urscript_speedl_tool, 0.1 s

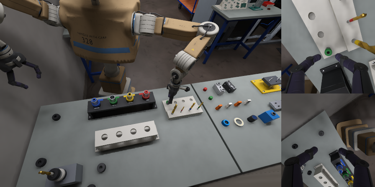R -500 447 394, 0 100 0, 39 0 92, 52, tips 0 -35 146, 0 34 146. L 198 665 447, 0 100 0, -19 0 -98, 35, tips 0 26 146, 0 -25 146. Base. Camera 738, 2 81 59, 100 -2 0

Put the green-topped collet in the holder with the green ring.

speedl(in_tool([0.000, 0.000, 0.000, 0.00, 0.00, 0.00]), a=5) # right
rq_move(149) # right
set_thumb([0.000, 0.000, 0.000]) # right
set_index([0.000, 0.000, 0.000]) # right
speedl(in_tool([-0.018, 0.009, 0.000, 0.00, 0.00, 0.00]), a=5) # left
rq_move(184) # left
set_thumb([0.000, 0.000, 0.000]) # left
set_index([0.000, 0.000, 0.000]) # left
set_base([0.000, 0.000, 0.00])
